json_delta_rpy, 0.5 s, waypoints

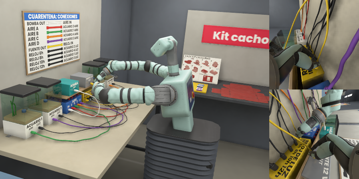R 686 -134 955, 64 -5 -76, 8 100 0, 0, tips 13 32 104, 13 48 105, 6 37 56. L 684 -62 850, 66 3 -75, -5 100 0, 0, tips 13 -32 104, 14 -47 105, 5 -37 56. Base. Camera -149 1464 1501, 29 -91 -30, -94 -33 7

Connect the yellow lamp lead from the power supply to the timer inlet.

{"right": {"position": {"x": 3.6, "y": 2.9, "z": 8.7}, "rotation": {"roll": -0.5, "pitch": 8.4, "yaw": -2.7}, "thumb": {"thumb_x": 0.3, "thumb_y": 7.5, "thumb_z": -2.3}, "index": {"index_x": 1.4, "index_y": -7.9, "index_z": -2.3}, "middle": {"middle_x": -1.0, "middle_y": 0.0, "middle_z": -1.0}}, "left": {"position": {"x": 4.4, "y": 0.8, "z": 0.7}, "rotation": {"roll": 0.0, "pitch": 0.1, "yaw": -0.7}, "thumb": {"thumb_x": 0.5, "thumb_y": -6.4, "thumb_z": -1.4}, "index": {"index_x": 1.0, "index_y": 5.0, "index_z": -2.0}, "middle": {"middle_x": 0.0, "middle_y": 0.0, "middle_z": 0.1}}, "base": {"forward": -0.1, "left": 0.0, "turn_left": 0.0}}
